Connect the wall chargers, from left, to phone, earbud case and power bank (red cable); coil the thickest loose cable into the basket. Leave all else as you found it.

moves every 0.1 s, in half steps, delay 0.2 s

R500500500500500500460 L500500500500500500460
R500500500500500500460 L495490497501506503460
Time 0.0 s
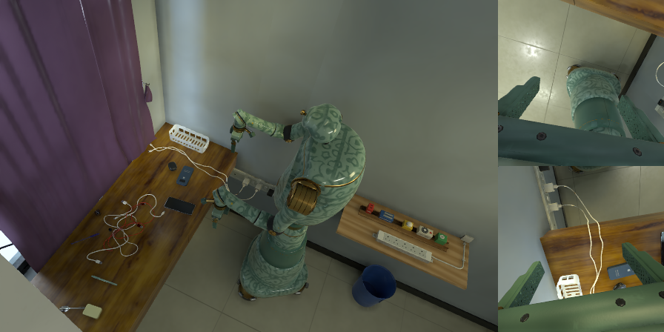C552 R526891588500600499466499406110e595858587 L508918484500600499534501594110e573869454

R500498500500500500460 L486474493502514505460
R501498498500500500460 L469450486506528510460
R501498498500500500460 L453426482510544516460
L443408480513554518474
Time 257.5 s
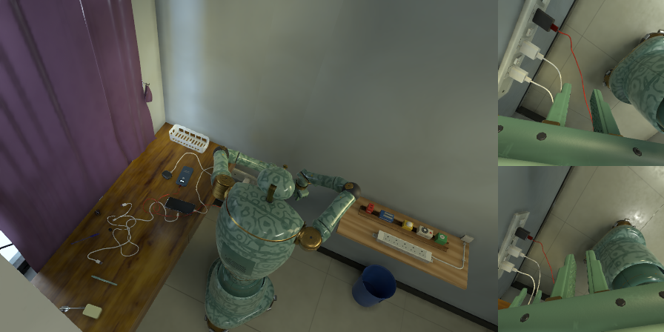C552 R618943539500600500538500407016e663851495 L573964564500600502483502402028e502898577

L465452484499568502500
L469456486499568502500
L471460490499568502500
L475466492499566502500
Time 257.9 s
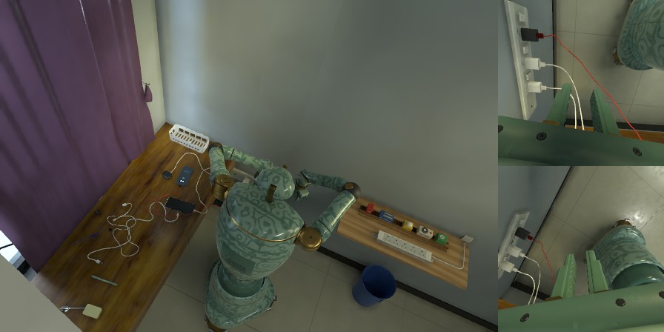C552 R618943539500600500538500407016e663851495 L565953561500600501432501427028e495893578

L480470494499566502500
L481474497499566502500
L483478498499566502500
L482480500499566502500
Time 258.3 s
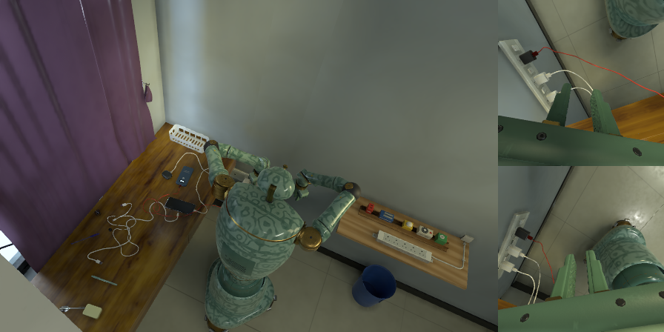C552 R618943539500600500538500407016e663851495 L560946560499600501405500469028e490890578

L485480499499564502500
L485480499500560500500
L487484500500552500500
L489488499499542502500
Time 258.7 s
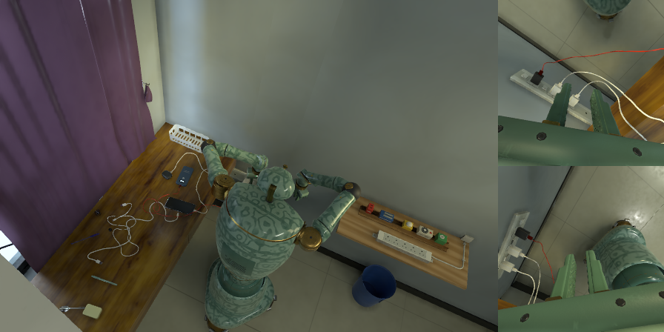C552 R618943539500600500538500407016e663851495 L557942560499600501401499512028e487888577

L494490499499530502500
L496492500500520500500
hold
hold
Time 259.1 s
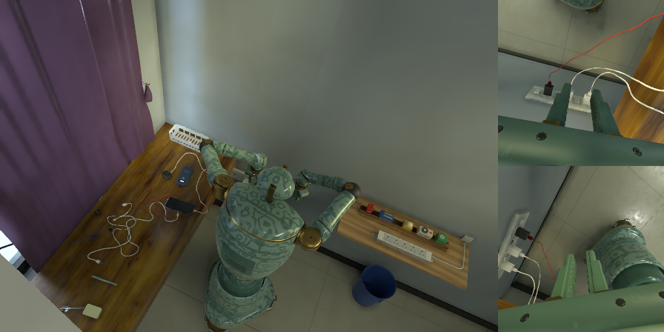C552 R618943539500600500538500407016e663851495 L555940560499600501409499541028e485888576

hold
R500494500 L501494498
R498482499e504496493 L501482498e497480496
R499466497e505488487 L499466497e496458491
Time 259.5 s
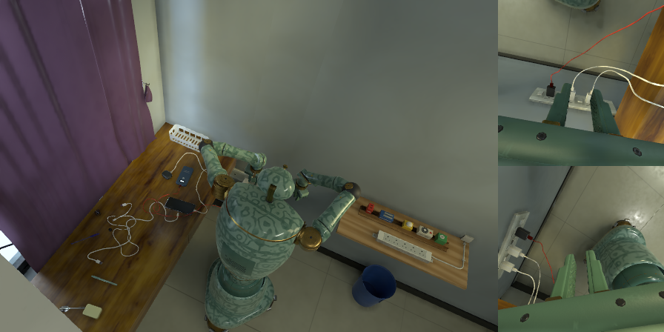C552 R618943539500600500538500407016e663851495 L555939560499600501409499541028e485887576

R500452496e502474483 L499452497501500498500e495444488
R499444497501500498500e499468484 L499446497e496440491
R500446500e499470484 L498446499e497442492
R500454500e498470486 L500452500e497448492
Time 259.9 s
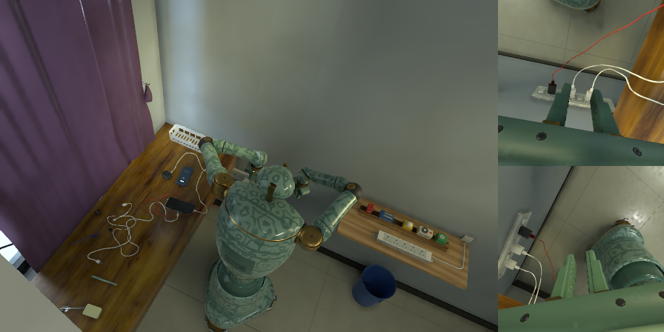C552 R618934539500600500538500407016e664846492 L555931559500600502409499541028e484876575

R498458499e497472487 L500458500e500454491
R501460498e497472489 L498460499e500456491
R500462500e498474490 L500460500e499456493
R498468499499500502500e498482490 L500466500e499460493
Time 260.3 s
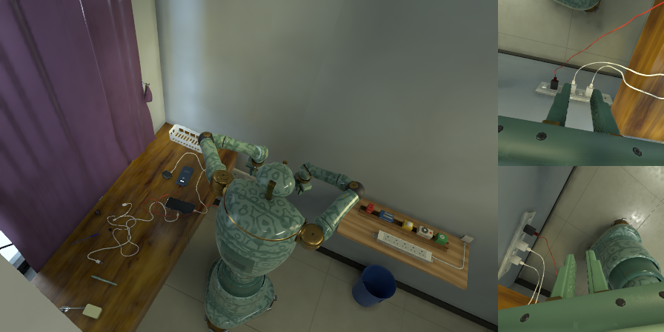C552 R618923539501600500538500407016e663839489 L554920559500600501409499541028e484866573

R500480500e499490493 L500480500499500502500e500468491
Re500498496
hold
hold
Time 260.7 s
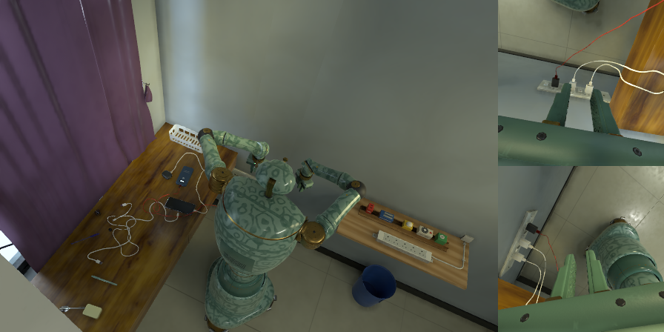C552 R618918539500600500538500407016e663837488 L555915560499600501409499541028e484859571

hold
hold
B500500501
B500500504
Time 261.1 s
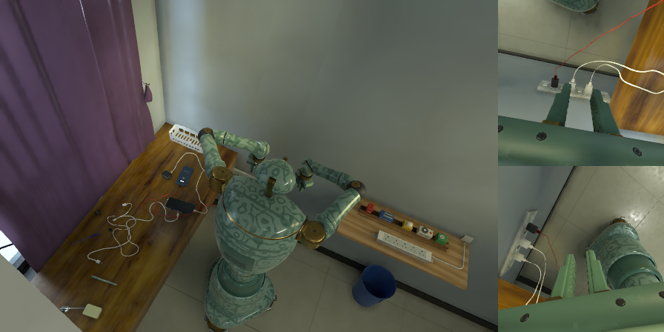C552 R618919539500600500538500407016e663837488 L555916560499600501409498541028e484859571

B501501509
B502502515
B502502520
B503503525
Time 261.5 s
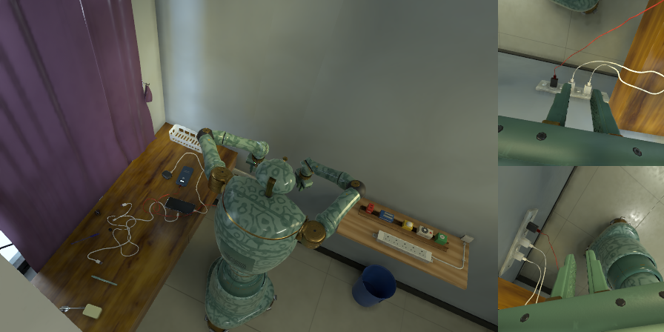C552 R616919541500600500540500408016e662837491 L552916560499600501408498539028e481859570

B503504531
B504504537
B505505541
B505505546
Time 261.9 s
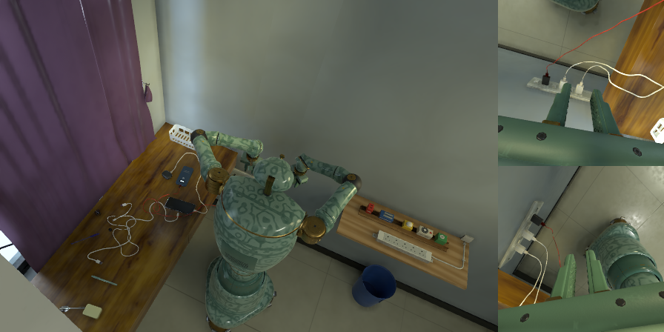C552 R608919548500600500547500412016e657837504 L543916562499600501405498532028e470859565

B505506550
B505506555
B506507560
B507508563
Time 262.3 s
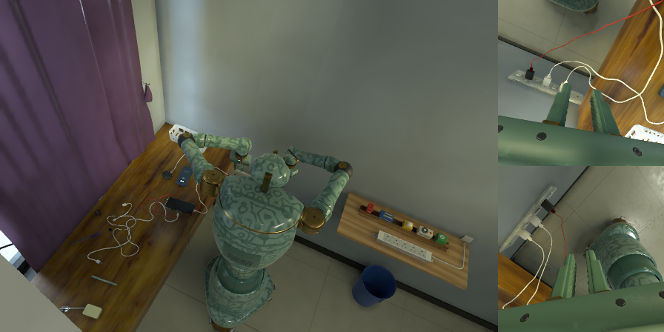C552 R593919559500600500559500420016e647837523 L526916563499600501402498518028e453859555

B507508567
B507508570
B508508573
B508509576
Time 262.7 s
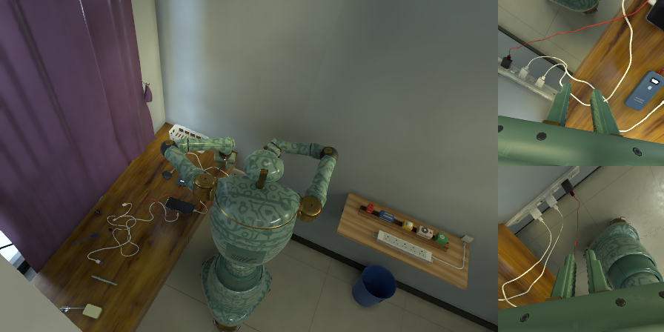C552 R566919571500600500576500435016e629837545 L500916560498600500400499496028e432859538

R500500500 B508510579
B508510581
B508509582
B509510584
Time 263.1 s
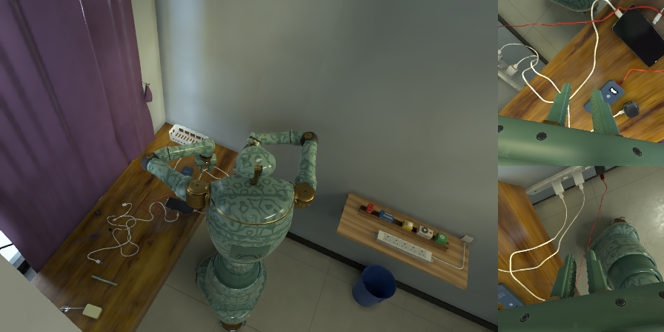C552 R540919576500600500588500452016e603837567 L478916552498600500403499475028e413859513

B509510585
B509510586
B509510586
B508511586
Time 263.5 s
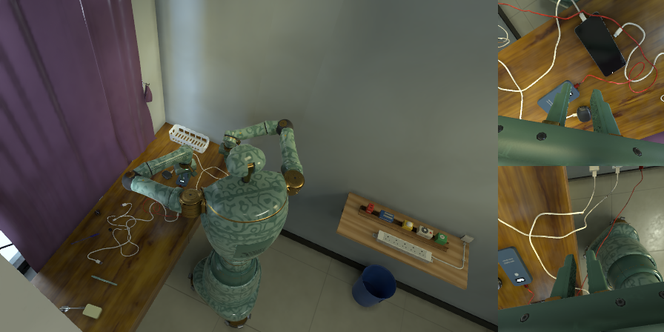C552 R507919576500600500597500475016e570837582 L453916536499600500413499451028e400859482

B508511586
B509510585
B509510584
B508510582
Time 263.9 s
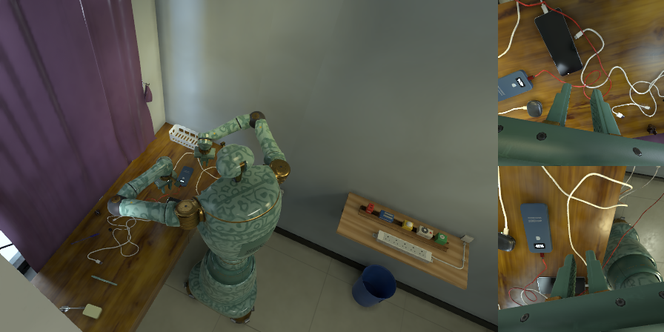C552 R474919566500600500600500502016e534837589 L432916514499600499428499430028e395859448

B508509580
B508509579
B508509576
B508509573
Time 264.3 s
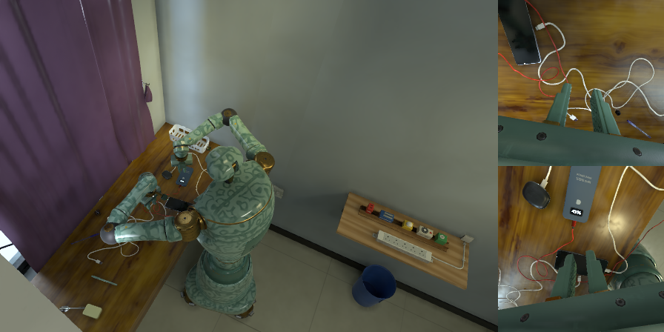C552 R447919549500600500597500526016e499837586 L418916488499600499448499415028e399859416

B507508570
B507508567
B507507563
B506507559
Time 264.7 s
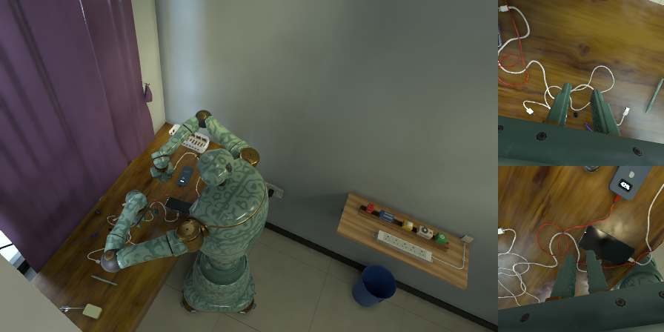C552 R424919526500600500587500549016e470837577 L411916461499600499470499405028e408859389

B505507555
B505506551
B505505546
B505505542
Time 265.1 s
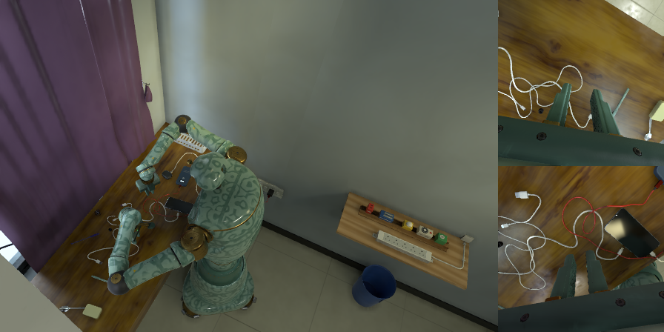C552 R412919508500600500578500563016e449837565 L411916441499600499486499401028e420859370

B504504536
B503503531
B503503526
B502502521
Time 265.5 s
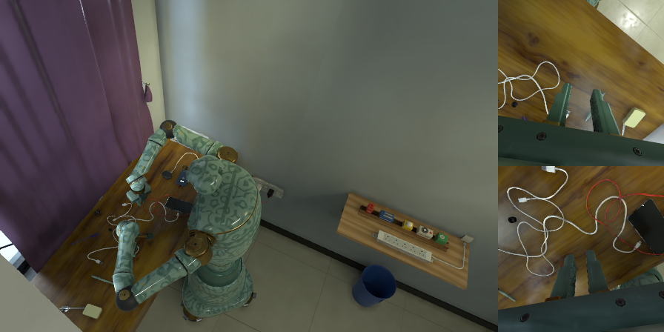C552 R406919496500600500571500570016e436837556 L412916429500600499497499400028e429859359

B501502515
B501501510
hold
hold
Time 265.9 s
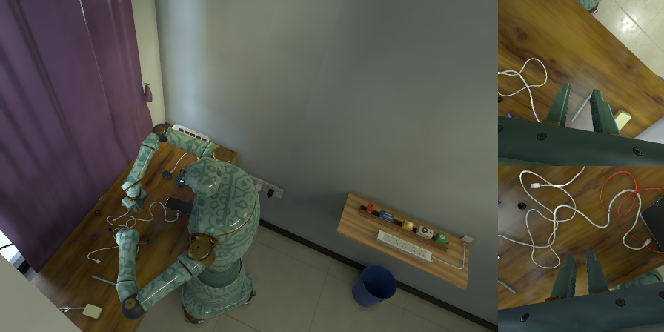C552 R404919489500600500567500574016e430837551 L413916423500600499502499400028e434859354

hold
hold
hold
R494506499502492501500 L487506503500504500500
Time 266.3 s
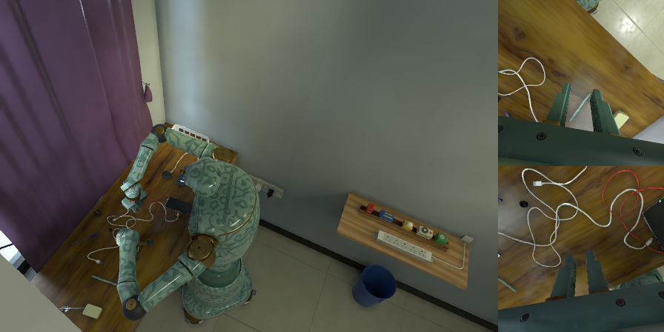C552 R404919489500600500566500575016e430837551 L413916422500600498503498400028e434859354

R486516502503480504500 L470516507500508500500
R475530501505464507500 L444530512500512500500
R464540500506452510500 L425542515502516501500
R458544499507444513500 L412548518502520501500
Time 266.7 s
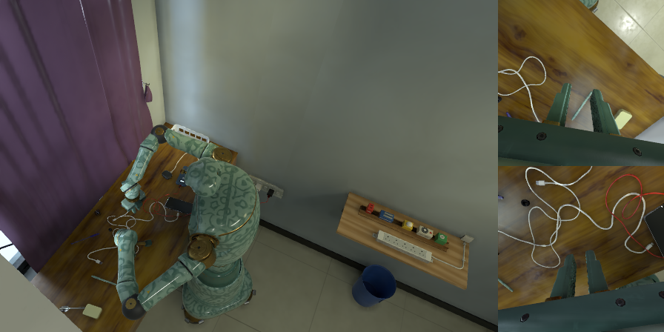C552 R401922489497600502555500584016e429839549 L407919424500600498497498400028e432862357

R456546498506442514500 L408550518502522501500
R456548498503440515500 L405552519501524503500
R454548497501440516500 L405550519501522503500
R455550495499442515500 L409552520501522503500
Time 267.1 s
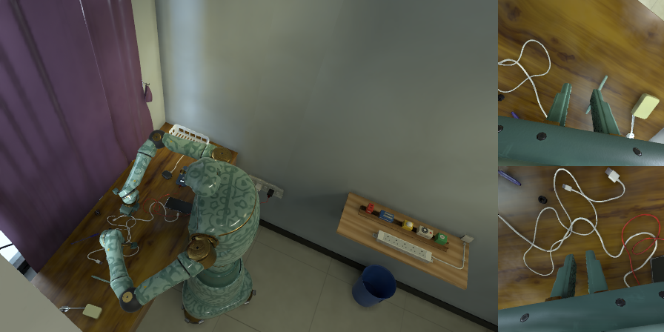C552 R391933488486599502515500599016e428844544 L387930428501600499481499402028e426870368

R458550494499446515500 L411552520503520504500
R459548492498456513500 L423554519503514504500
R460548491496464512500 L435556516501508503500
R463548490497472510500 L450554515
